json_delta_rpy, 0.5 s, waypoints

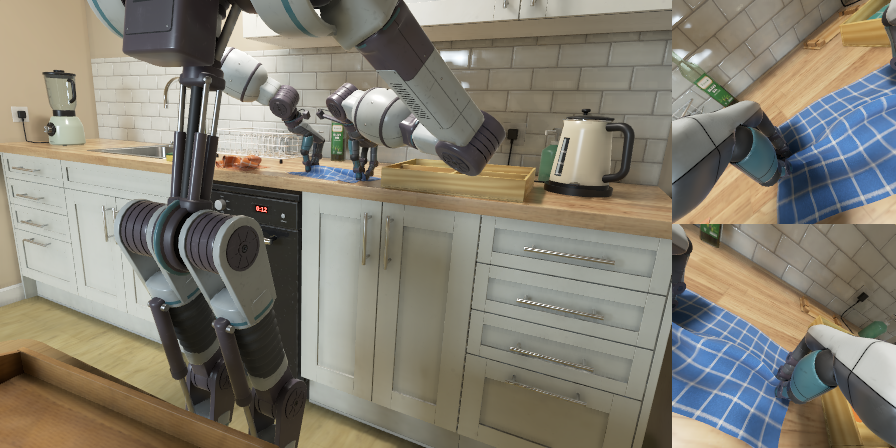R 627 -25 932, 0 -1 -100, 96 -27 0, 0, tips 21 44 155, 31 61 155, 6 60 155. L 684 200 930, 0 1 -100, -98 19 0, 0, tips 20 -44 153, 28 -62 154, 6 -62 154. Base. Camera -654 -606 1128, 86 45 -25, 47 -88 3

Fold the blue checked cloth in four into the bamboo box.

{"right": {"position": {"x": 2.5, "y": -1.8, "z": 0.9}, "rotation": {"roll": -0.2, "pitch": -0.2, "yaw": 0.2}, "thumb": {"thumb_x": 4.0, "thumb_y": 36.3, "thumb_z": -13.9}, "index": {"index_x": -2.8, "index_y": -19.3, "index_z": -8.8}, "middle": {"middle_x": 1.0, "middle_y": -8.6, "middle_z": -4.7}}, "left": {"position": {"x": -0.7, "y": 1.1, "z": 1.1}, "rotation": {"roll": 0.0, "pitch": 0.0, "yaw": 0.3}, "thumb": {"thumb_x": 4.6, "thumb_y": -27.4, "thumb_z": -10.2}, "index": {"index_x": 0.3, "index_y": 18.2, "index_z": -8.0}, "middle": {"middle_x": 1.0, "middle_y": 10.4, "middle_z": -5.4}}, "base": {"forward": -0.1, "left": 0.1, "turn_left": 0.0}}
